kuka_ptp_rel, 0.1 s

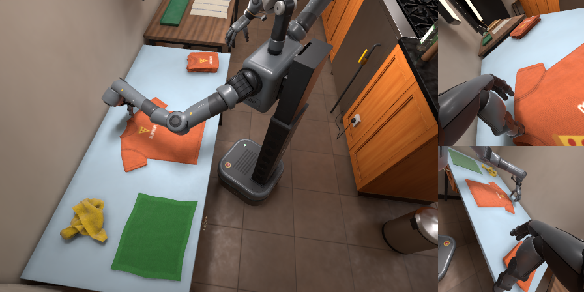R joints 37 136 -43 139 -22 41 116, 359 -200 1051, -1 0 -100, 47 88 0, 96, tips 17 -13 122, 29 106 123, 6 107 125, -18 107 121. L joints 31 62 -15 72 95 -79 -61, 595 443 868, 0 1 -100, -50 86 1, 62, tips 17 -6 124, 27 -84 125, 6 -86 125, -16 -87 121. Torso joints 615. Base. Camera -284 856 1841, 31 -44 -84, -79 -61 2

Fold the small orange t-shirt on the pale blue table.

R: PTP_REL {A1 0.15, A2 -0.16, A3 -0.13, A4 -0.07, A5 -0.01, A6 0.01, A7 -0.31}
L: PTP_REL {A1 0.06, A2 -0.04, A3 -0.04, A4 -0.08, A5 -0.02, A6 -0.01, A7 -0.02}
L: GRIP(60.9)
L: SET_thumb({thumb_x 0.4, thumb_y -5.3, thumb_z 0.3})
L: SET_index({index_x -0.1, index_y 2.5, index_z 0.0})
